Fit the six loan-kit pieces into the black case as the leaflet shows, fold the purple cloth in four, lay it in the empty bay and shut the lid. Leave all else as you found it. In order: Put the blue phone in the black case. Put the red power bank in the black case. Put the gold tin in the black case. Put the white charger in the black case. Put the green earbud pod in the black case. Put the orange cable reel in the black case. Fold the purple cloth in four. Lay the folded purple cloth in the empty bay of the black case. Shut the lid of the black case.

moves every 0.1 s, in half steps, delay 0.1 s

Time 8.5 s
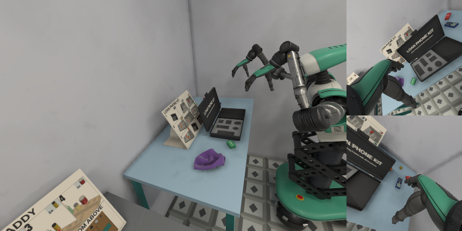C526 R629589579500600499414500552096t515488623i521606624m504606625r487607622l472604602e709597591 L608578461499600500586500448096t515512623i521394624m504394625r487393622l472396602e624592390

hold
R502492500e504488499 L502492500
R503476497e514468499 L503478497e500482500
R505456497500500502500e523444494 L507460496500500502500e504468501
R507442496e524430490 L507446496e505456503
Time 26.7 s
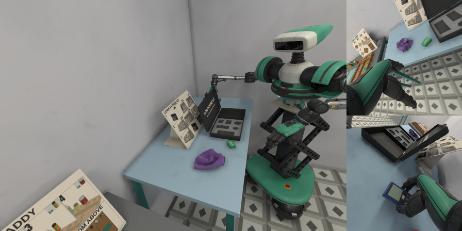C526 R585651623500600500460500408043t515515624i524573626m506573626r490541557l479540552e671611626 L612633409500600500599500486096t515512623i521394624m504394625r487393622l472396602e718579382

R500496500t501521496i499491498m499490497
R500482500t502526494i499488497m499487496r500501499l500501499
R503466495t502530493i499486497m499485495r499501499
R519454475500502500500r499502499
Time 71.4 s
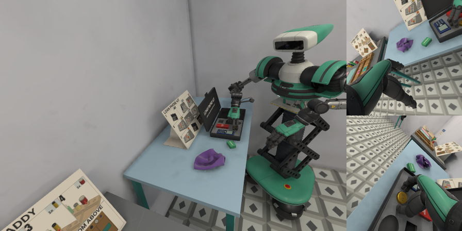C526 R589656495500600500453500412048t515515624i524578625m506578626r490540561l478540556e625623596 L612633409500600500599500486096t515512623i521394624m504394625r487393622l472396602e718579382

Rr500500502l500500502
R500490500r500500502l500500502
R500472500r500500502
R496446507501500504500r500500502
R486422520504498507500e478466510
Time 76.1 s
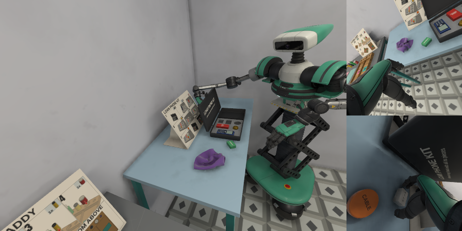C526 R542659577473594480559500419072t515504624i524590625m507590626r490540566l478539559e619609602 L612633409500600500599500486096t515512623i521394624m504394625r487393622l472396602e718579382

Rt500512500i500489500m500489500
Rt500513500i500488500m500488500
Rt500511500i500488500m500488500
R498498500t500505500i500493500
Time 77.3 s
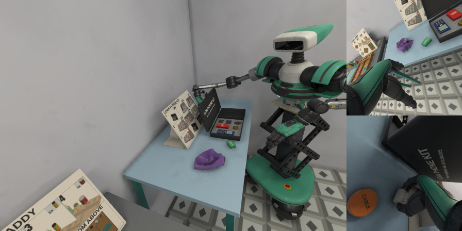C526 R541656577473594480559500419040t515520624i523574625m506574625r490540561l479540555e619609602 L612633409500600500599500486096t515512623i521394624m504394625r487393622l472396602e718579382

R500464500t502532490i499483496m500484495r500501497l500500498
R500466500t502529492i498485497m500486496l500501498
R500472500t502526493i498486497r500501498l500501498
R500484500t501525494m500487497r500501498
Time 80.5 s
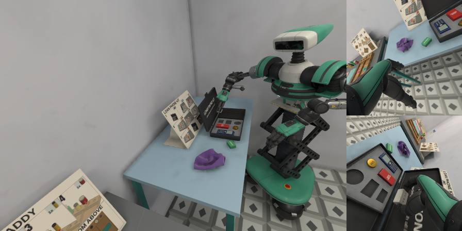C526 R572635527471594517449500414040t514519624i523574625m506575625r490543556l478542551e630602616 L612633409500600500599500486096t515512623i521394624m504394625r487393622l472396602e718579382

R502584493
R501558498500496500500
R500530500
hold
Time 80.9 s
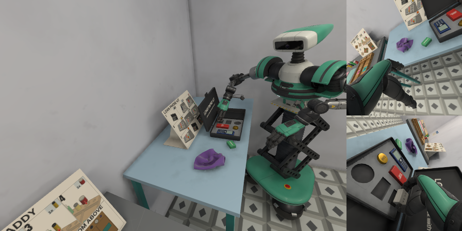C526 R572651525470594516452500412040t514519624i523574625m506575625r490543556l478542551e633608615 L612633409500600500599500486096t515512623i521394624m504394625r487393622l472396602e718579382

hold
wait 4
R504504499
R508510500500500498500
R506514501
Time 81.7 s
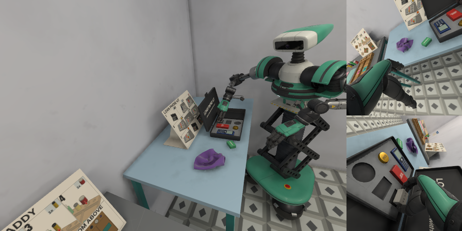C526 R572652525470594516452500412040t514519624i523574625m506575625r490543556l478542551e633608615 L612633409500600500599500486096t515512623i521394624m504394625r487393622l472396602e718579382

R502514501
R500514500
R502514500
hold
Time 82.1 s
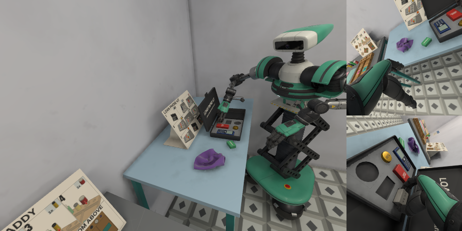C526 R573655525471594516452500412040t514519624i523574625m506575625r490543556l478542551e634609615 L612633409500600500599500486096t515512623i521394624m504394625r487393622l472396602e718579382

R500502500
hold
hold
R500502500
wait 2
Rt501514498i500493499m500493499
Rt501500500i500499500m500499500
Rt500499500i500501500m500501500
Rt500499500i500502500m500502500
Rt500499500i500503500m500502500
Rt500498500i500504500m500503500
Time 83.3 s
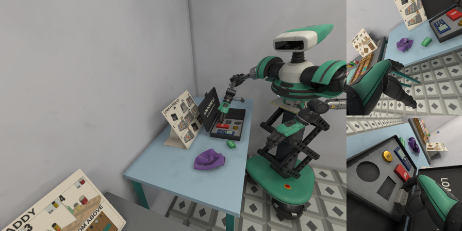C526 R573655525471594516452500412045t514516624i523575625m506576626r490543556l478542551e634610615 L613633409500600500599500486096t515512623i521394624m504394625r487393622l472396602e718579382

Rt501492500i500510500m500508500r500498504l500499503
Rt501494500i501512500m500506500r500499504
Ri501512500r500498507l501498506
Ri501509500l501499503
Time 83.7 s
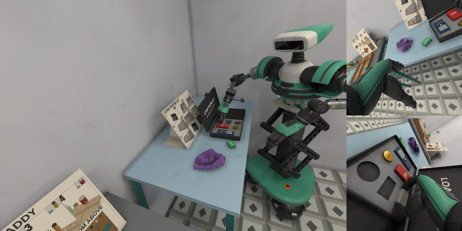C526 R573656525471594516452500412058t515510625i523583625m506583626r490542559l478541554e634609615 L613633409500600500599500486096t515512623i521394624m504394625r487393622l472396602e718579382

R500492500r500500503l500500503
R500476500r500500502l500500502
R497450495500500498500t500501500i500498500r500500502
R497422486497498495500i500494500
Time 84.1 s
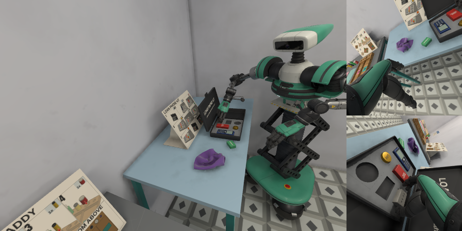C526 R573653525471594516452500412062t515510624i524590625m506583626r490541564l478540558e634609615 L612633409500600500599500486096t515512623i521394624m504394625r487393622l472396602e718579382

R494422458496490491500i500494500r500500502l501500501
R490448418495478487500
R489480387494470485500
R487498373494466485500
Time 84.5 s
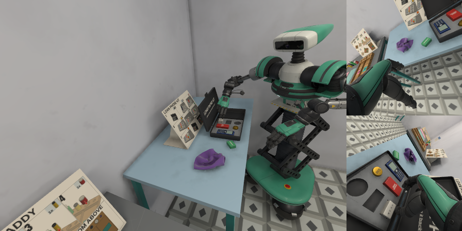C526 R572640514477597510461501408058t515510624i524584625m506583626r490541566l479540559e626611608 L613633409500600499599500486096t515512623i521394624m504394625r487393622l472396602e718579382

R487504373494466485500
R487506373494466485500
R489506373496468484500
R487508373497468486500
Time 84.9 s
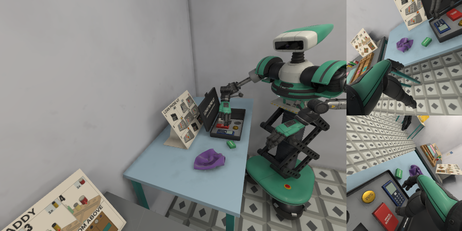C526 R570641487487599503485501401058t515510624i524584625m506583626r490541566l479540559e614617585 L612633409500600499599500486096t515512623i521394624m504394625r487393622l472396602e718579382

R488508377497468486500
R488508385497470486500
R491506405500476490500
R492504432501484494500
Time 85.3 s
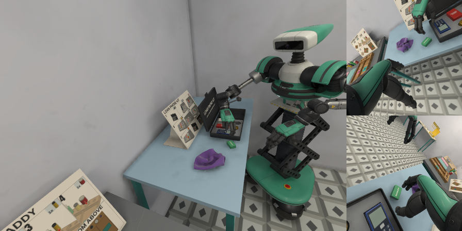C526 R568643463498600500507500400058t515510624i524584625m506583626r490541566l479540559e607615559 L612633408500600499599500486096t515512623i521394624m504394625r487393622l472396602e718579382

R495502462499492496500
R497502486
hold
hold
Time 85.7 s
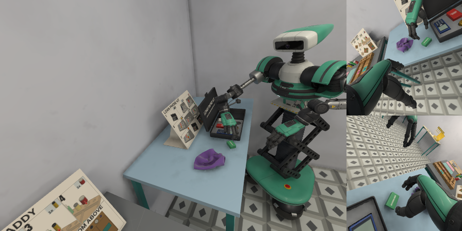C526 R567643456500600500513500401058t515510624i524584625m506583626r490541566l479540559e606611547 L612633409500600500599500486096t515512623i521394624m504394625r487393622l472396602e718579382

hold
hold
R500516500t500494500i500505500m500506500
R500536502t500488500i500511500m500511500
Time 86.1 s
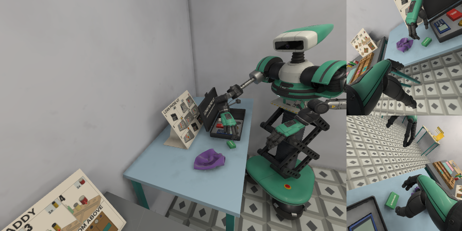C526 R567643456500600500512500401058t515510624i524584625m506584626r490541566l479540559e606611547 L613633409500600500599500486096t515512623i521394624m504394625r487393622l472396602e718579382

R503560503m500511500
R503570503i500506500
R502566501
R502548500
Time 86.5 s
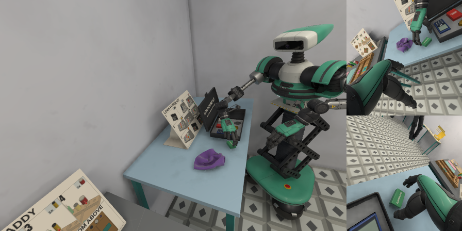C526 R568656456500600500512500401081t515499625i524595625m506595626r490541566l479540559e609615548 L612633409500600500599500486096t515512623i521394624m504394625r487393622l472396602e718579382

R502524500
R502508500
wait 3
Rt500505500i500494500m500495500
Rt500511500i500489500m500489500
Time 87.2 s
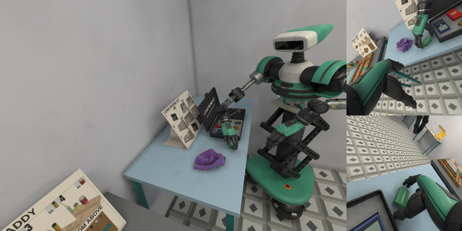C526 R568660456500600500512500401082t515498624i524595625m506596626r490541566l479540559e610618547 L612633409500600500599500486096t515512623i521394624m504394625r487393622l472396602e718579382

Rt500512500i500488500m500489500
Rt500511500i500488500m500488500
Rt500510500i500495500m500489500
Rt500503500i500495500m500495500
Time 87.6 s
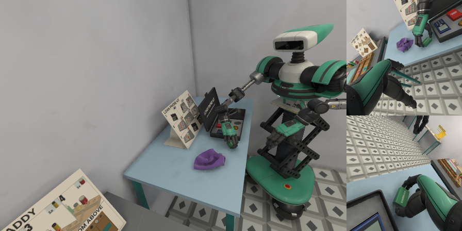C526 R568660456500600500512500401057t515511625i524582625m506583626r490541566l479540559e610618547 L612633409500600500599500486096t515512623i521394624m504394625r487393622l472396602e718579382

Rt500505500m500497499
Rt501522497i499488499m500490497r500500497l500500498
Rt503538490i498482496m500482494
Rt504542487i498479495m499480493r500500497l501500497
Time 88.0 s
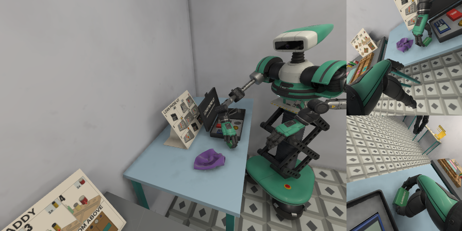C526 R568660456500600500512500401051t515513625i524578626m506579625r490541565l479540558e610618547 L612633409500600500599500486096t515512623i521394624m504394625r487393622l472396602e718579382

Rt504543487i498477495m499478493r500500497
Rt503540488i498478495m499479494l501501498
Rt503536490i498480496m500481495r500500497l500500498
Rt502530493i498484497m500484496l500500498
Rt502524495i499486498m500487497r500501497l500500498
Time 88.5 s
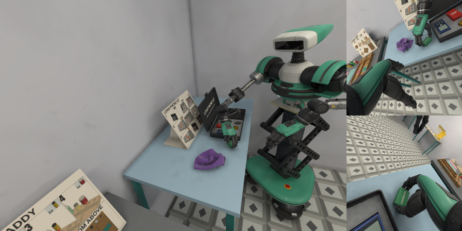C526 R568660456500600500512500401050t515514625i524578625m506579625r490541561l479540555e610618547 L612633409500600500599500486096t515512623i521394624m504394625r487393622l472396602e718579382

Rt502521497i499488499m499489498l500501498
R502496500t501519497i499490499m499490498r500501497l500501498
R502492500t501518498m500491498l500501498
R500486500m500491498r500501498
R500478502t502524496i499488498m500489497l500501499
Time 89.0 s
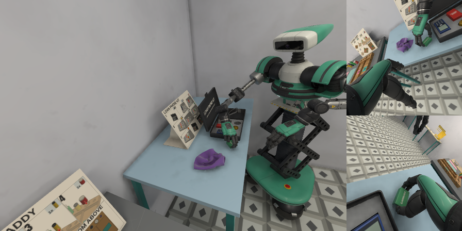C526 R568660456500600500512500401051t515512624i524578626m506578625r490542557l478541552e610618547 L612633409500600500599500486096t515512623i521394624m504394625r487393622l472396602e718579382

R500470502t502529494i499486497m500486496r500501499e489486507
R500464500t502530493i499485497
R498464500t502531493m499486496
R500468500
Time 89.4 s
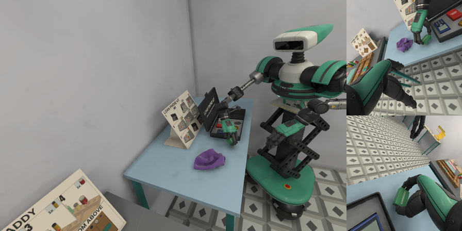C526 R568654456500600500512500401050t515513624i524578625m507578625r490542556l478542551e608615548 L612633409500600500599500486096t515512623i521394624m504394625r487393622l472396602e718579382

R500478502t502530494
R500488500t502528494m500486497
Rt502527495i499486498m500487497
Rt502526495i499487498
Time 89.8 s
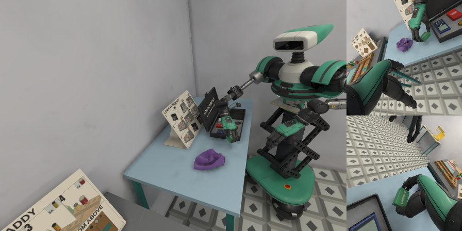C526 R568650456500600500512500401050t515513624i524578625m506578625r490543556l478542551e607614548 L612633409500600500599500486096t515512623i521394624m504394625r487393622l472396602e718579382

Rt502525495m499488497
Ri499488498
Rt502524496
R502500501
Rt502526495i498487498
hold
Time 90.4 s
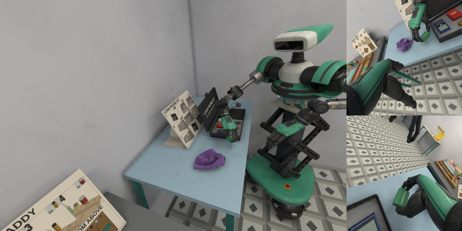C526 R568650456500600500512500401050t515513624i524578625m506578625r490543556l478542551e607614548 L612633409500600500599500486096t515512623i521394624m504394625r487393622l472396602e718579382

hold
R500482500t502528495i499486498m500487497
R500460502
R503430512500504500500
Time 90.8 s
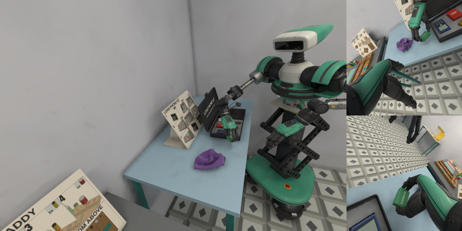C526 R568648456500600500512500401050t515513624i523578625m506578625r490543556l478542551e607614548 L612633409500600500599500486096t515512623i521394624m504394625r487393622l472396602e718579382

R508416531500508500500t502527495
R517436570500520500500
R528476606500530498500
R534506628500536498500
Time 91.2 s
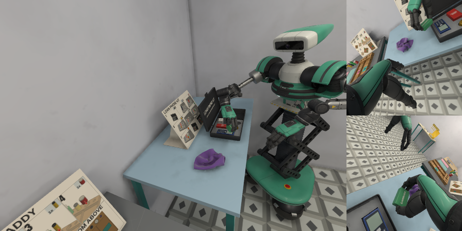C526 R570634465500600500502500400050t515513624i524578625m506578625r490543556l478542551e605611556 L612633408500600500599500486096t515512623i521394624m504394625r487393622l472396602e718579382

R534512632501538498500
R534516632501538498500e550510638
R534516630501538498500
R534518630501536498500
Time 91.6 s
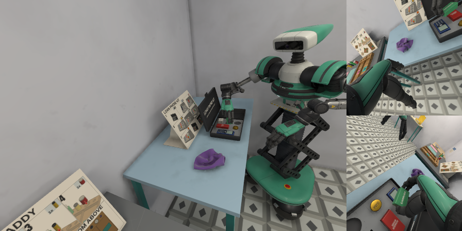C526 R577637492500600499476499403050t515513624i524578625m506578625r490543556l478542551e613617584 L612633409500600500599500486096t515512623i521394624m504394625r487393622l472396602e718579382

R533522626501536498500
R530542606501530498500
R524562581501522498500
R513564544501512498500
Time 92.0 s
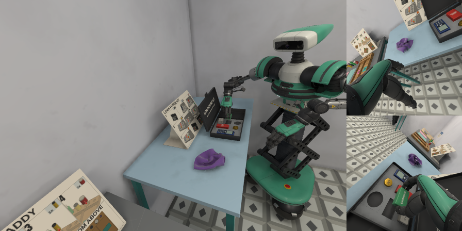C526 R583643515500600499455499411050t515513624i524578625m506578625r490543556l478542551e628612609 L613633409500600500599500486096t515512623i521394624m504394625r487393622l472396602e718579382

R504550517
R500528502
R500512502
hold
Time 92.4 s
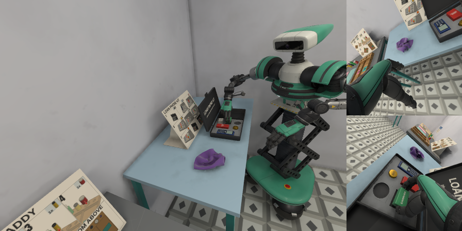C526 R584652519501600500452500412050t515513624i524578625m506578625r490543556l478542551e634610615 L612633408500600500599500486096t515512623i521394624m504394625r487393622l472396602e718579382

hold
R500498500
hold
Rt501526495m500488497
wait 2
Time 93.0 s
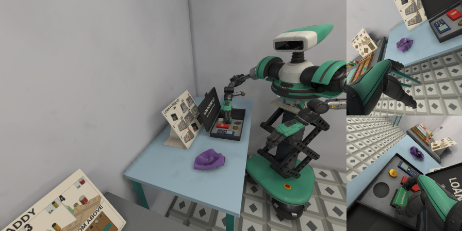C526 R584652519501600500452500412050t515513624i524578625m506578625r490543556l478542551e634610615 L612633409500600500599500486096t515512623i521394624m504394625r487393622l472396602e718579382

R502506500502500501500
R503512497503500503500
R501516498
R502514500
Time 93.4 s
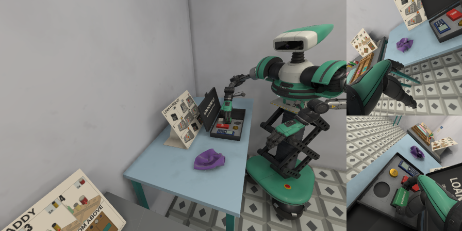C526 R584653519500600501452501413050t514513624i524578625m506578625r490543556l478542551e634611615 L612633409500600500599500486096t515512623i521394624m504394625r487393622l472396602e718579382

R500514500
R500512500
R500508500
hold
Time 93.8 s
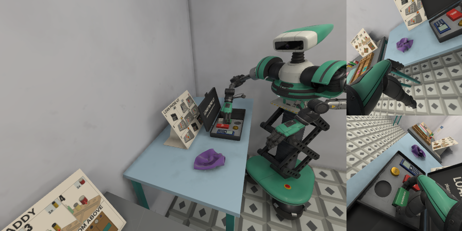C526 R584656519499600501452501412050t514513624i524578625m506578625r490543556l478542551e635612614 L612633409500600500599500486096t515512623i521394624m504394625r487393622l472396602e718579382

hold
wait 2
Rt501513499i500493499m500494499
Rt501500500i500499500m500499500
Rt500499500i500501500m500501500
